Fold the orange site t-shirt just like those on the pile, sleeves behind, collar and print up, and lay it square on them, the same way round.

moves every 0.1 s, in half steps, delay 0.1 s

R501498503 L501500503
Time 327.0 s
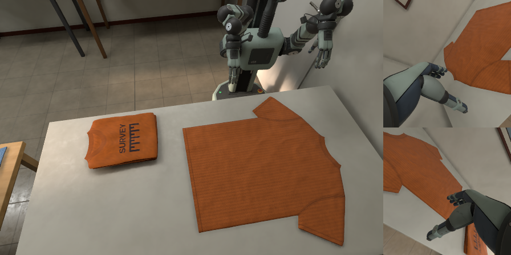C558 R541676431500600501504501400081t513490603i518589604m503590605r489590602e560650511 L626656433499600500496500600081t513510603i518411604m503411605r489410602e651657501

B500497501
B500489503
B501477506
B502466508
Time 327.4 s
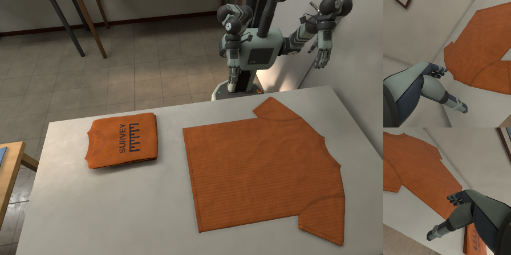C558 R539676430499600501505501400081t513490603i518589604m503590605r489590602e556650510 L624656433499600500495500600081t513510603i518411604m503411605r489410602e647657501

B502456511
B502448513
B503442515
B503439516
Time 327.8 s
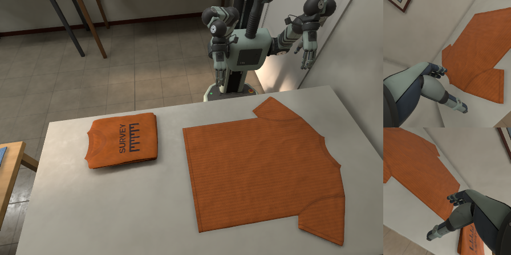C558 R520676425499600501508501400081t513490603i518589604m503590605r489590602e535650506 L605656432499600500492500600081t513510603i518411604m503411605r489410602e627657500

B503437516
B503436516
B503437516
R499500502 B503441515
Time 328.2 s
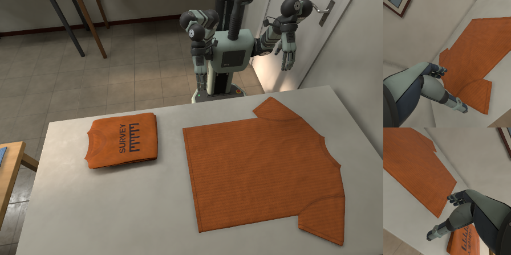C558 R498676418500600501513501401081t513490603i518589604m503590605r489590602e510650500 L583656429499600500487500599081t513510603i518411604m503411605r489410602e601657499

B503447513
B502454511
B501463509
B501474507
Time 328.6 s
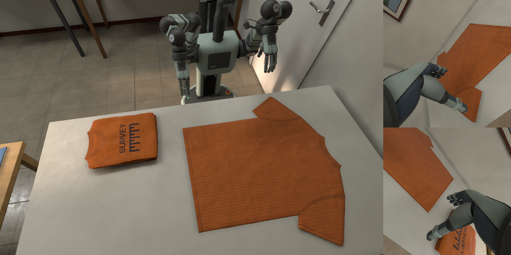C558 R482677413500600501517501401081t513490603i518589604m503590605r489590602e491650495 L566656426500600500483500599081t513510603i518411604m503411605r489410602e583657497

B501485505
hold
hold
hold
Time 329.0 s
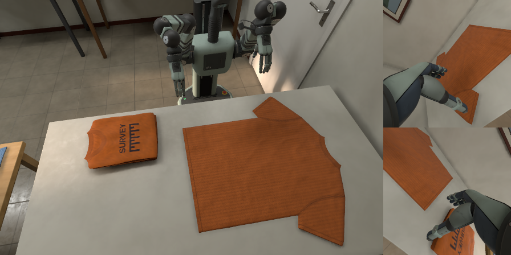C558 R481676411499600501518501402081t513490603i518589604m503590605r489590602e488650494 L565656426499600500482500598081t513510603i518411604m503411605r489410602e580657497

hold
hold
hold
hold
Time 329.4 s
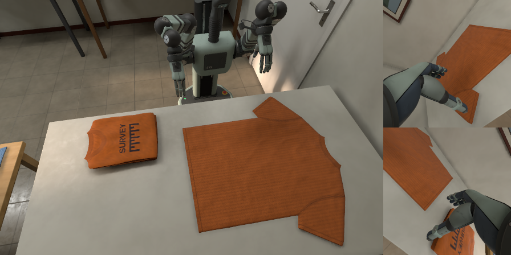C558 R480677411500600501518501402081t513490603i518589604m503590605r489590602e488650494 L564656426499600500482500598081t513510603i518411604m503411605r489410602e579657497

hold
R501500503 L501500503
Re508494498 Le501494498
Re517486498 Le501482498
Re523480497 Le502476497
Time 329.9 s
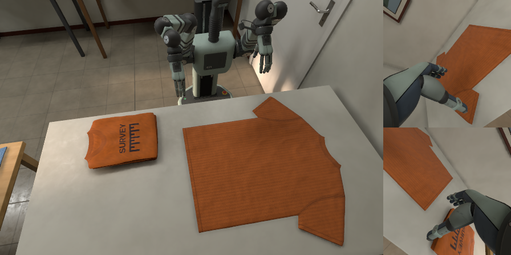C558 R480677411500600501518501402081t513490603i518589604m503590605r489590602e490649494 L564656426499600500482500598081t513510603i518411604m503411605r489410602e579655497

Re524478498 Le499476493
Re520480497 Le500480491
R500498500e514486496 Le500486491
Re506492497
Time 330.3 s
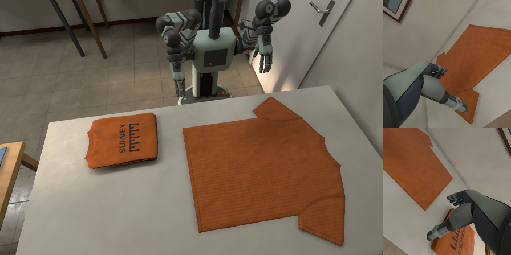C558 R480676411499600501518501402081t513490603i518589604m503590605r489590602e494644494 L564656426499600500482500598081t513510603i518411604m503411605r489410602e579651495

hold
hold
hold
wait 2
L500498500500500504500
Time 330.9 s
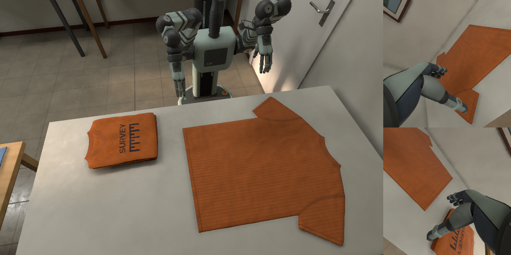C558 R480676411499600501518501402081t513490603i518589604m503590605r489590602e494644494 L564656426499600500482500598081t513510603i518411604m503411605r489410602e579650495

L499500497503502511500
L498504495505504516500
R501500503 L499504490506504522500e517500503
L498504487505504528500e519498506
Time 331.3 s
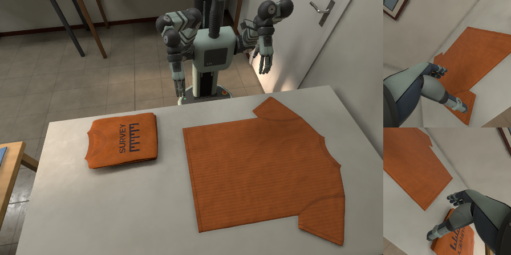C558 R480676411499600501518501402081t513490603i518589604m503590605r489590602e494644494 L564656425490599502484496599081t513510603i518411604m503410605r489410602e582650496

L497502485505504532500e525498505
L500500479504504534500e530500503
R501498503 L503502474502504538500e534502505
L508502470501504539500e537502507
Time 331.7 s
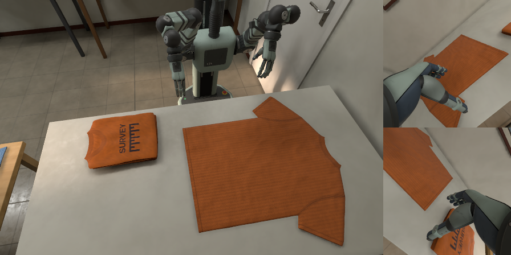C558 R480677412499600501518501402081t513490603i518589604m503590605r489590602e494644494 L563657420465594507489489599081t513510603i518411604m503411605r489410602e588650497

L513502468498500540500e541502509
L519508467496496539500e541502509
L522514464496494537500e544504511
L528522466494492531500e545506514
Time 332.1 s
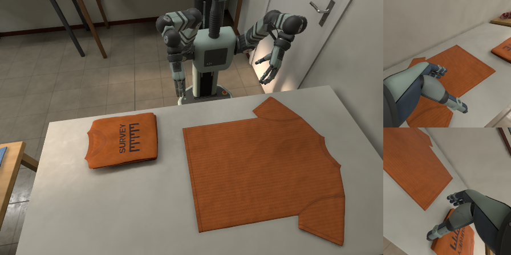C558 R480676412499600501518501402081t513490603i518589604m503590605r489590602e494644494 L565658412439579505493488599081t513510603i518411604m503411605r489410602e598650500

L533532470494488524500e545506514
L535544474495486518500e546508516
L535554483497486510500e546510516
L535564494499486502500e544512515
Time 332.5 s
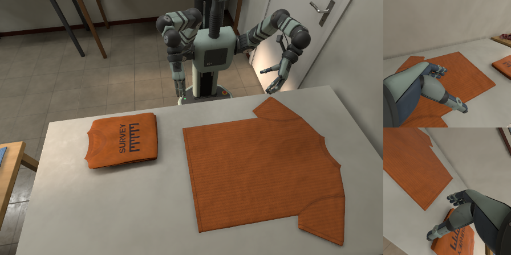C558 R480676412499600501518501402081t513490603i518589604m503590605r489590602e494644494 L573666405427568497486490599081t513510603i518411604m503410605r489410602e608652504

L536570506500488491500e543514517
L533574519501490482500e540514518
L532576529502492476500e535512520
L534574537503494470500e530512519
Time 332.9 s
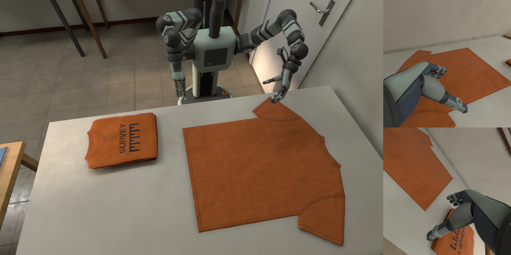C558 R481676412499600501518501402081t513490603i518589604m503590605r489590602e494644494 L581683407433574491477491597081t513510603i518411604m503410605r489410602e617655509

L533566544503498463500e527512517
L534562549503502458500e523510515
L538554551504506456500e520508513
L538544551506506457500e516508512
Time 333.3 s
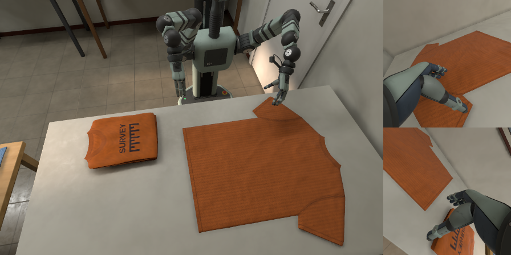C558 R480676412499600501518501402081t513490603i518589604m503590605r489590602e494644494 L589698417457590492475496597081t513510603i518411604m503411605r489410602e623657514

L537536548505506459500e515506511
L535528545504508463500e512506511
L532520541504508468500e509506508
L527514533504506472500e506504506
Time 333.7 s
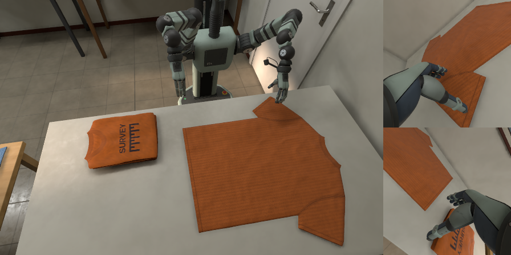C558 R481676412499600501518501402081t513490603i518589604m503590605r489590602e494644494 L599706427485599497480500598081t513510603i518411604m503411605r489410602e627659517

L519510527505506480500e503502502
L513506518503504486500e503502499
L506502510502502492500
hold
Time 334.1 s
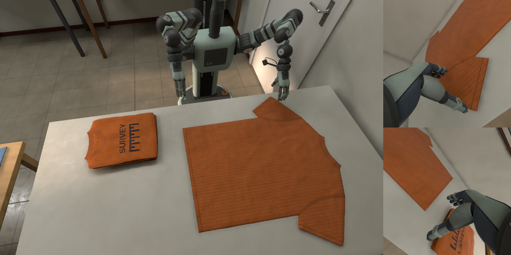C558 R481676412499600501518501402081t513490603i518589604m503590605r489590602e494644494 L604708432499600500483500599081t513510603i518411604m503411605r489410602e628659518

hold
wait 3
L497496501
hold
L498498503
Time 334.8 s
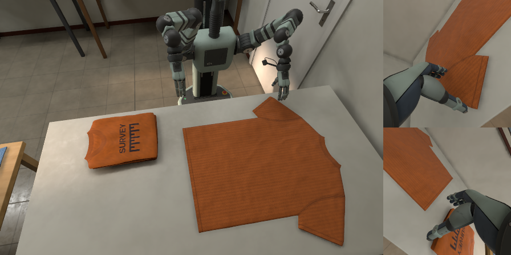C558 R481676412499600501518501402081t513490603i518589604m503590605r489590602e494644494 L604708432500600500483500599081t513510603i518411604m503411605r489410602e627659517

hold
hold
hold
R499502497
R499506486498498499500
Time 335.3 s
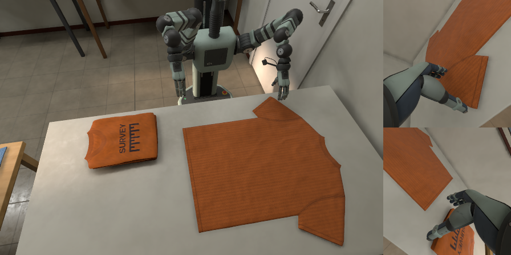C558 R481676412499600501518501402081t513490603i518589604m503590605r489590602e494644494 L604708433500600500483500599081t513510603i518411604m503411605r489410602e627659518

R500512475497496498500e488502489
R502518464495496497500e484500488
R502524455495496497500e479502484
R504530447494496499500e478504478
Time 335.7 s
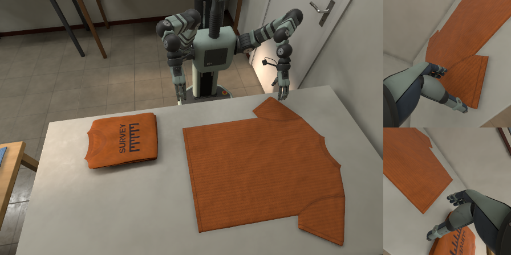C558 R481680405501600498520498402081t513490603i518589604m503590605r489590602e491644491 L604708433500600500483500599081t513510603i518411604m503411605r489410602e627659518

R507534442492496498500e474506476
R509536439490496497500e472506473
R512538438490496497500e468508471
R513540441490496497500e466510472
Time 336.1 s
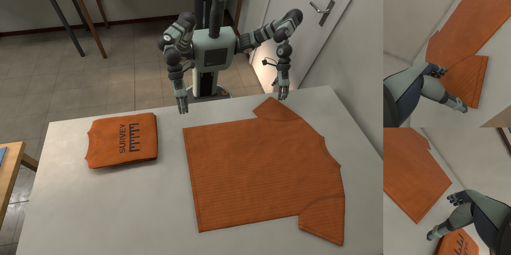C558 R483688391503600493523493403081t513490603i518589604m503590605r489590602e484646485 L604708433500600500483500599081t513510603i518411604m503411605r489410602e627659518

R513542443492498498500e464512471
R514540451491502500500e463514472
R515540458e462516474
R514536467496504500500e460516473
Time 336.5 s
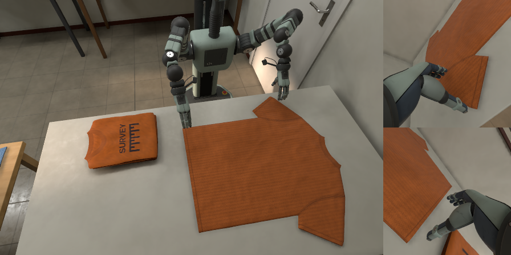C558 R487698379504599488524487404081t513490603i518589604m503590605r489590602e476649479 L604708433500600500483500599081t513510603i518411604m503411605r489410602e627659518

R509530475496506500500e461516476
R506526485498506499500e462518479
R505522496502506501500e462520479
R500518504505506503500e463520479
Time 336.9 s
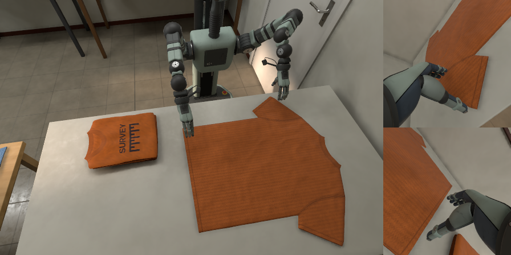C558 R490704374504599487521486403081t513490603i518589604m503590605r489590602e467652475 L604708433500600500483500599081t513510603i518411604m503411605r489410602e628659518

R496514511505506503500e466518483
R493510517508504502500e469518485
R491506520508504502500e471518486
R489504524508502502500e475516488
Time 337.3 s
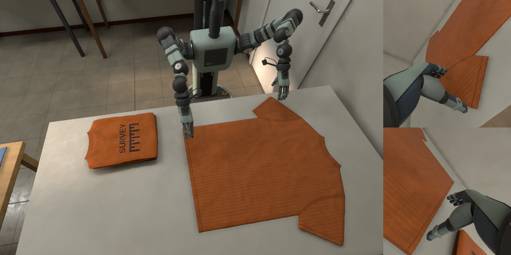C558 R489707376502600492518491402081t513490603i518589604m503590605r489590602e459656472 L604708433500600500483500599081t513510603i518411604m503411605r489410602e627659518

R489502524510502503500e478516490
R490500522508502502500e484512491
R491500520506500501500e487510495
R493500517506500501500e491508495
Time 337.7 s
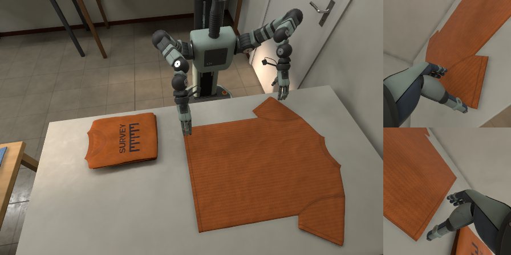C558 R487708381500600498517498401081t513490603i518589604m503590605r489590602e454658471 L603708433500600500483500599081t513510603i518411604m503411605r489410602e627659518

R496498511e497506494
hold
R498498503
hold
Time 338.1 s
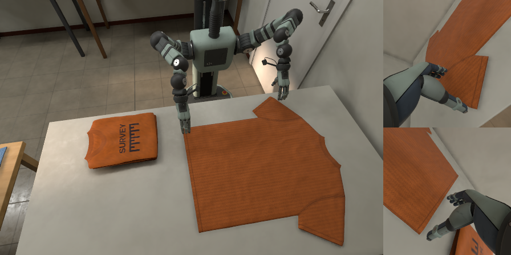C558 R486708383500600500517500401081t513490603i518589604m503590605r489590602e453659471 L603708433500600500483500599081t513510603i518411604m503411605r489410602e627659518

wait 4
R501498503
R500498504
hold
R499498502
hold
hold
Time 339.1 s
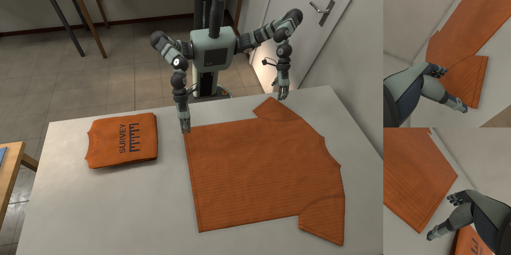C558 R486708383500600500517500401081t513490603i518589604m503590605r489590602e453658471 L603708433500600500483500599081t513510603i518411604m503411605r489410602e627659518

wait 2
Re500496496 Le503496495
hold
Re497492494 L499500502e505492496
Re497490494 Le505488496
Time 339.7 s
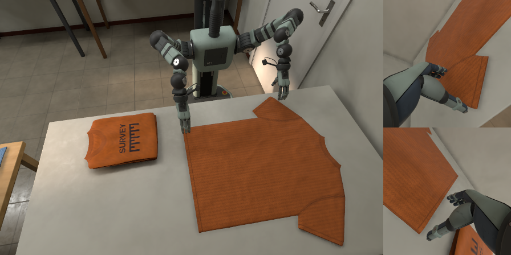C558 R486708383500600500517500401081t513490603i518589604m503590605r489590602e452657471 L603708433500600500483500599081t513510603i518411604m503411605r489410602e628658517

R499500502e495488493 Le506486494
Re495488493 Le506488494
Re495486493 L499500502e506486494
Re495484493 Le507484492
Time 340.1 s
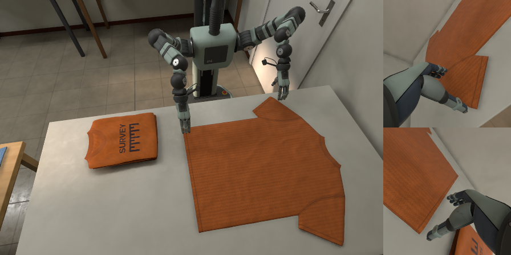C558 R486708383500600500517500401081t513490603i518589604m503590605r489590602e451654470 L603708433500600500483500599081t513510603i518411604m503410605r489410602e630655517

R501500503e494482490 Le508482491
Re494482490 Le508482491
Re494482490 Le508480491
Re494480490 Le508478491
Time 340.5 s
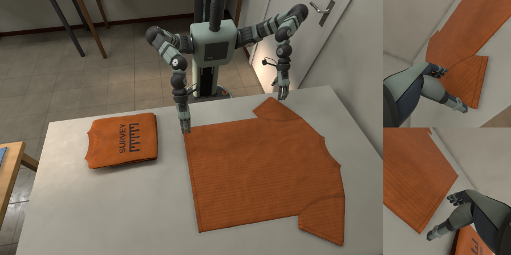C558 R486708383500600500517500401081t513490603i518589604m503590605r489590602e449649468 L603708433500600500483500599081t513510603i518411604m503410605r489410602e631650515

Re495478488 Le508476491
Re495478488 L501500503e507476488
R499500502e495478488 Le507476488
Re496476486 Le505476487
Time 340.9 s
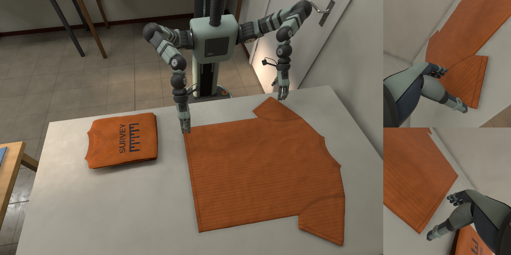C558 R486708383500600500517500401081t513490603i518589604m503590605r489590602e447644466 L603708433500600500484500599081t513510603i518411604m503410605r489410602e633645514

Re498476487 Le506476485
Re498478487 L499500502e506476485
Re498478487 Le503476486
R499500502e499480486 Le503476486
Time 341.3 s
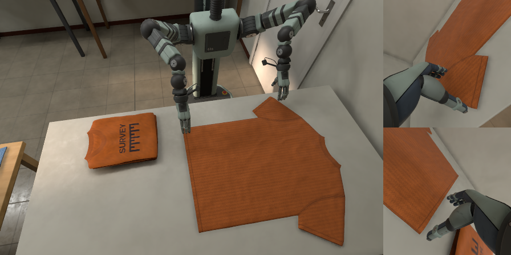C558 R486708383500600500517500401081t513490603i518589604m503590605r489590602e446638464 L604708432500600500484500599081t513510603i518411604m503411605r489410602e635639511

Re499480486 L501500503500498500500e504476484
Re501478487 Le504476484
Re501478487 L499498502e504476484
Re501480487 Le504476484
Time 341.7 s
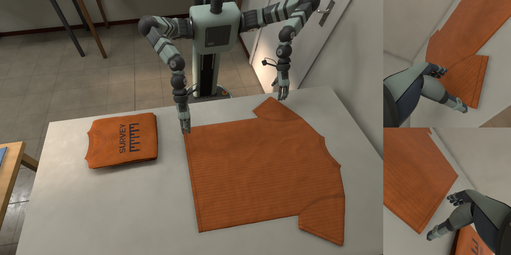C558 R486708383500600500517500401081t513490603i518589604m503590605r489590602e446633462 L604708432500600500483500599081t513510603i518411604m503410605r489410602e636634509

Re503480486 Le503476483
Re503480486 Le502478485
Re503482486 Le502480485
Re503482486 Le502480485
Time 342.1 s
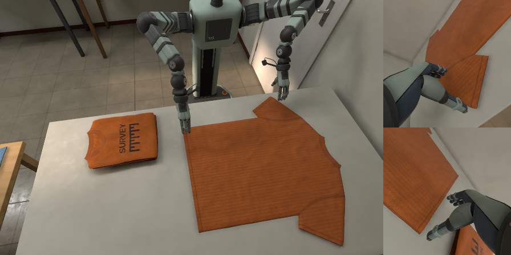C558 R486708383499600500517500401081t513490603i518589604m503590605r489590602e446628459 L603708432500600500483500599081t513510603i518411604m503411605r489410602e636629506

Re503482486 Le502480485
Re505482487 Le502480485
Re505484487 Le502482485
R499498502e505484487 Le500482484
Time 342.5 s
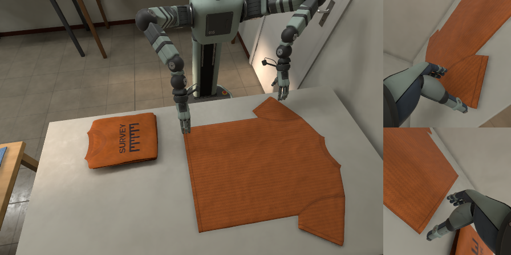C558 R486708383500600500517500401081t513490603i518589604m503590605r489590602e446624457 L603708432500600500483500599081t513510603i518411604m503410605r489410602e637624503

Re505484487 L500498504e500480484
Re508484486 Le500480484
Re508484486 Le500482484
Re508484486 Le498484483
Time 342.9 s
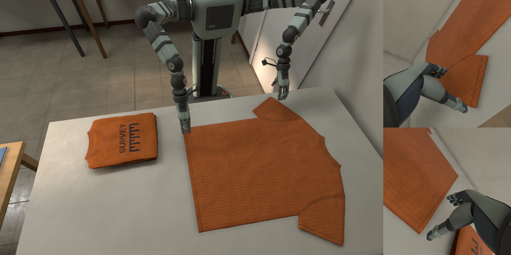C558 R486708383500600500517500401081t513490603i518589604m503590605r489590602e447619454 L603708433500600500483500599081t513510603i518411604m503410605r489410602e637619500

Re508486486 Le498484483
Re509488489 Le497486485
Re508490491 Le498488487
Re507494492 Le497490489
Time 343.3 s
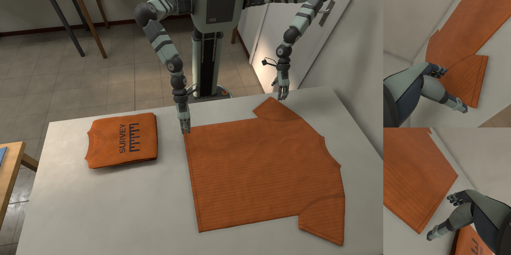C558 R486708383499600500517500401081t513490603i518589604m503590605r489590602e448616452 L603708433500600501483499599081t513510603i518411604m503411605r489410602e637616497

R502496501e507494492 Le497492489
Re507494492 Le498492492
L499496502498500499500
R498498503e505496496 Le497494494
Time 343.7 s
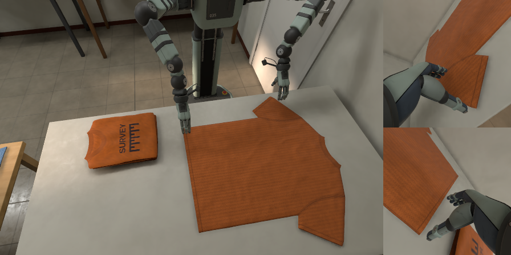C558 R486708383500600500517500401081t513490603i518589604m503590605r489590602e448615451 L603708433500600500483500599081t513510603i518411604m503411605r489410602e637614496

Re505496496 Le497494494
Re505498496 Le498496495
L501498503
hold
